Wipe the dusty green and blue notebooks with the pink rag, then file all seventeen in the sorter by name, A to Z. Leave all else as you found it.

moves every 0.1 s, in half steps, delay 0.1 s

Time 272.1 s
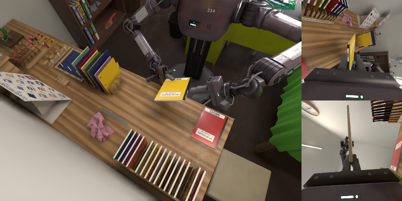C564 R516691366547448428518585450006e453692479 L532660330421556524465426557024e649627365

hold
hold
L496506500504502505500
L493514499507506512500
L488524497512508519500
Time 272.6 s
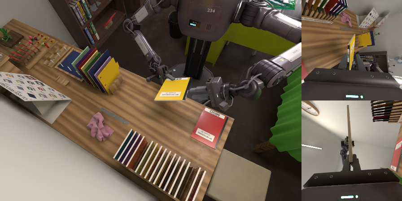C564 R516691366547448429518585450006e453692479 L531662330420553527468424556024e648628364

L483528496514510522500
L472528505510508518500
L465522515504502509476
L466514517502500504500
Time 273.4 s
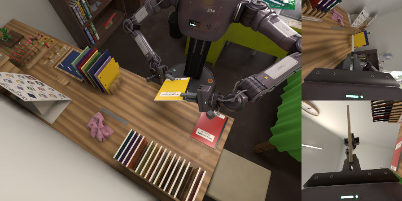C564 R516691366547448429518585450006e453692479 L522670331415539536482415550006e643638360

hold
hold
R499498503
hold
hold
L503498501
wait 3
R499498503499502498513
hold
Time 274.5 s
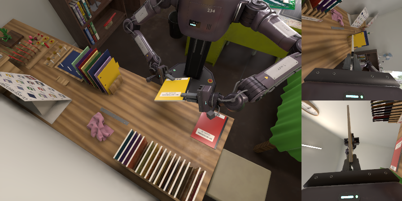C564 R516691366547448429518585450006e453692479 L522670331415539535482415550006e643638360

R499498503
hold
hold
hold
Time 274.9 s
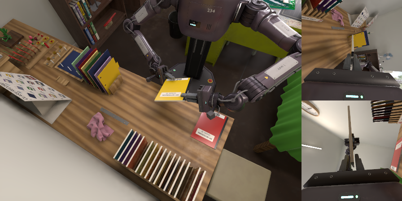C564 R516691366546448428518585450019e453692479 L522670331415539535482416551006e643638360

R505504513 L507492495497498499500
R511514532 L515484479495496498500
R523526544503500501500 L522484469488490498500
R537540547505502502500 L522490465480482498500
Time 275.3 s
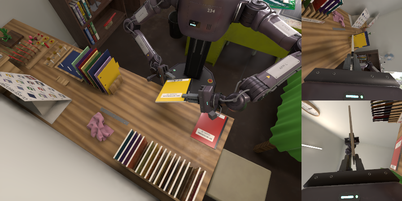C564 R518693370546448428518585450020e454692482 L524668328415541532480417552007e645636361

R553546527510506502500 L521496467472478497500
R564544497514508503500 L520496470472478497500e529484516
R570544477519508503500 L522498469474478496500
R574546471521510504500 L521498467473478494500
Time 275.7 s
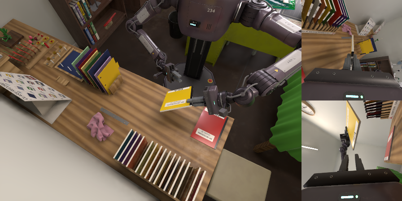C564 R530703373543455422514589457019e460699481 L529667320412548509468430564006e651633365

R574546469522510506500 L521498467473478494500
R570546470522510506500 L522494469472478497500
R571546472521510504500 L521496472472478497500
R573546471521510504500e558536469 L520496470474478496500
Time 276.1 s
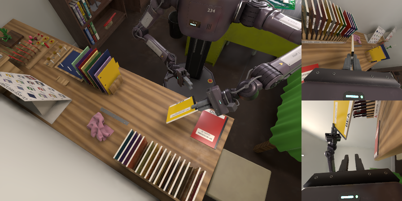C564 R544712366539468414509595469019e468705477 L533667313415550486456444570006e655632367

R572544469521510504500 L522494469474478496500
R570544470521510504500 L522494469472478495500
R569546473522510506500 L522494471472478495500
R569546473522510506500 L522492471474478496500
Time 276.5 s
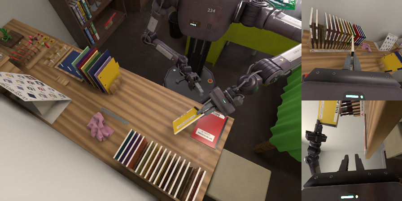C564 R562724358532486406504599486019e487715469 L538667305422547458440463571006e659633370

R562540476519508503500 L520492470474478496500
R547530482516506502500 L520494470472478497500
R528518490510504502500 L522494471472478497500
L523492473472478495500
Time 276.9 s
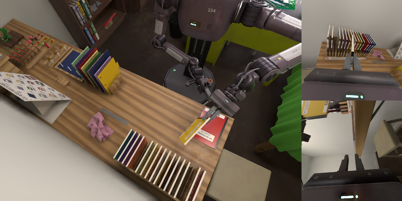C564 R575732353526499404501600499019e499718465 L543666297433539437427480565006e660634371

L523490473472478495500
R499498503502500499500 L521490474472478497500
L520492476477480497500
L514492483481486497500
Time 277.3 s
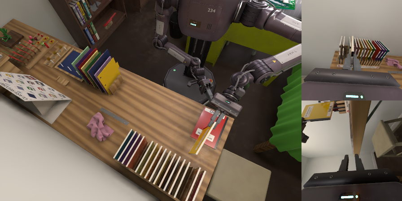C564 R575733353526500403500600500019e500718466 L549664291446526420416495554006e660636370

L509494492488492498500e494496496
L504496498496496500500
hold
hold
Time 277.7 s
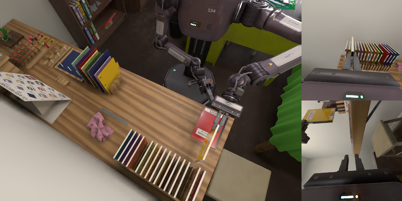C564 R575733353526500403500600500019e500718466 L551664288451521415413500550006e659635370

hold
L499498503498500501500
R499498503 L497498503
L487494499493500503500
L476488490485500506500
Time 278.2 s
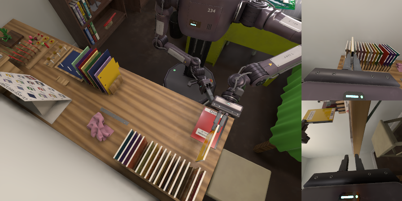C564 R575733353526500403500600500019e500718466 L550663288451520415413500550006e658635369

L464494461489500505500
L456502432
L451502421
L451504421498500501500
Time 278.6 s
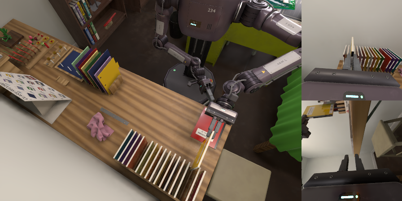C564 R575733353526500403500600500019e500718466 L543663279451514414413500550006e650636364

L457508429e426506469
L463518438498500501500e431508475
L469526448
L473534457498500501500
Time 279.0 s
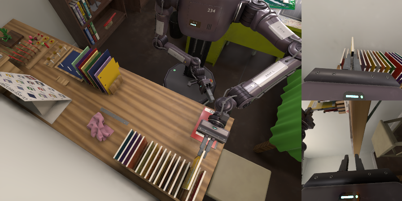C564 R575733353526500403500600500019e500718466 L533667261451513414413500550006e632638356

L480540467
L485546476
L493548488
L497550499
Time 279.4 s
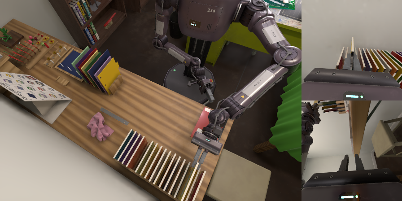C564 R575733353526500403500600500019e500718466 L528677254451513414413500550006e624644355

L501548502
L499542503502500499510
L499530503502500499504
L499516503
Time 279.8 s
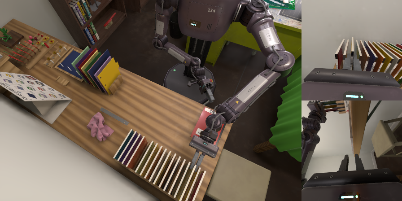C564 R575733353526500403500600500019e500718466 L528686254451513414413500550006e622648354

L499506503
hold
hold
hold
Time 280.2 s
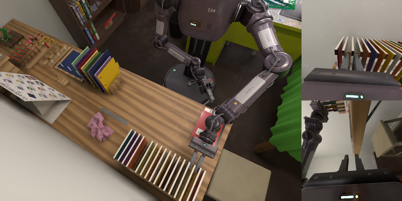C564 R575733353526500403500600500019e500718466 L528689253451513414413500550010e621649354

hold
hold
hold
hold
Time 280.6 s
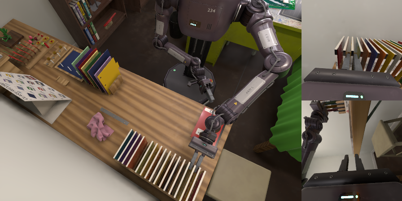C564 R575733353526500403500600500019e500718466 L528689253451513414413500550010e621649354

hold
L498496505
hold
hold
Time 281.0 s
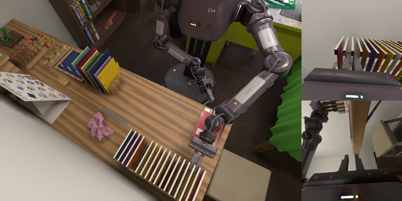C564 R575733353526500403500600500019e500718466 L528689254451513414413500550010e621649354

hold
L510494518
L520490537502500499514
L531494557506502499500e553480506
L537504571513502499500e563480510
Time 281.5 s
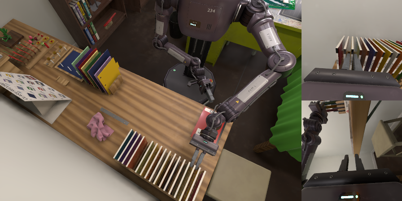C564 R575733353526500403500600500019e500718466 L531688259451515414413499550010e629646355

L539526577521504498500e566486517
L537544578530508498500e562490519
L537550578534508499500
L539554577535508496500
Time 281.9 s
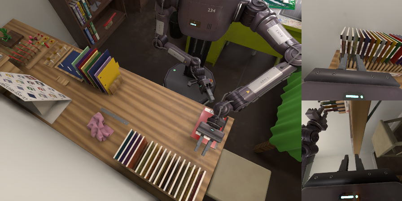C564 R575733353526500403500600500019e500717466 L540695275448530420415491552024e644643360

L540554579535508496500
L538552579536508498500
L538554579536508498500
L538554579536508498500
